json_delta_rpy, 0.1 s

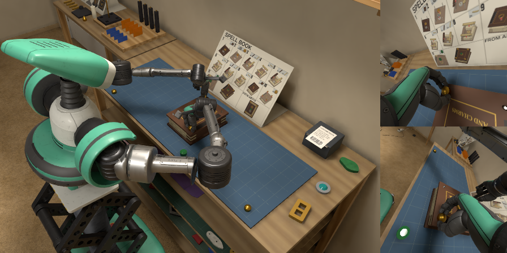R 455 -74 91, 0 -2 -100, 27 96 -2, 19, tips 15 30 124, 23 63 125, 6 65 125, -10 41 62, -21 40 56. L 633 50 92, -1 1 -100, -76 -65 0, 20, tips 16 -30 124, 24 -64 124, 6 -65 124, -10 -40 62, -21 -39 56. Base. Camera -193 -859 1081, 46 56 -70, 77 -63 0

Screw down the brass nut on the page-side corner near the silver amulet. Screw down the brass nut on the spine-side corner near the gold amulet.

{"right": {"position": {"x": -0.4, "y": 0.0, "z": 0.0}, "rotation": {"roll": 0.1, "pitch": 0.4, "yaw": -8.8}, "grip": 0.04, "index": {"index_x": 0.5, "index_y": 1.0, "index_z": -0.3}, "little": {"little_x": -0.9, "little_y": -0.6, "little_z": -0.5}}, "left": {"rotation": {"roll": -0.2, "pitch": 0.5, "yaw": -8.9}, "grip": 0.05}}
